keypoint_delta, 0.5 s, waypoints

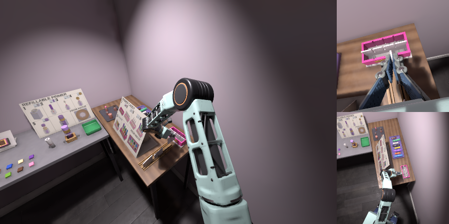R 30 635 621, 48 74 47, 70 1 -72, 3. Base. Head -5 35. Camera 761, 0 58 82, 100 0 0

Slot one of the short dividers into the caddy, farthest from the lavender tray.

R567483555509499495502498501
